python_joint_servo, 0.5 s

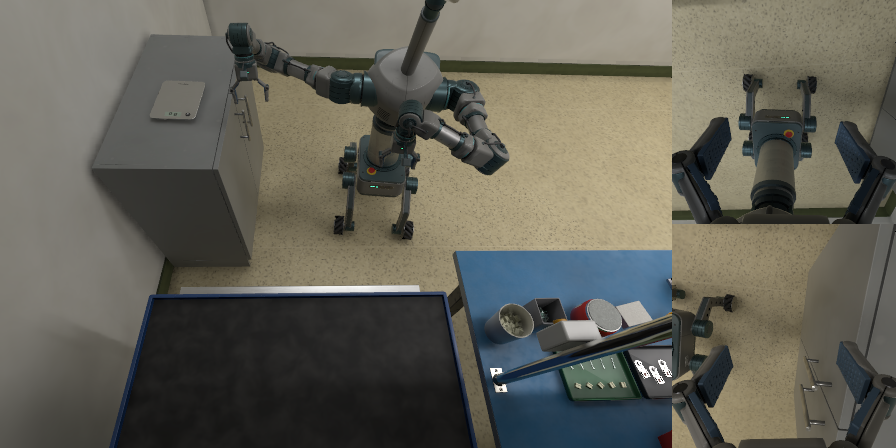R joints -53 58 127 116 113 -116 -11, 240 -554 885, 30 7 -95, 22 -97 -1, 96. L joints 120 9 -64 103 101 -115 97, 451 -25 841, 0 1 -100, 0 -100 -1, 96. Torso joints 64. Base. Camera 1254 -223 1735, -52 1 -85, -6 100 5
right.servo_j([-0.927, 1.007, 2.214, 2.032, 1.973, -2.018, -0.188])
right.gripper.move(0.096)
left.servo_j([2.099, 0.165, -1.115, 1.798, 1.756, -2.014, 1.687])
left.gripper.move(0.096)
torso.move(0.064)
base.move(0.000, 0.000, 0.000)

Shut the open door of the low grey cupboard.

finish()
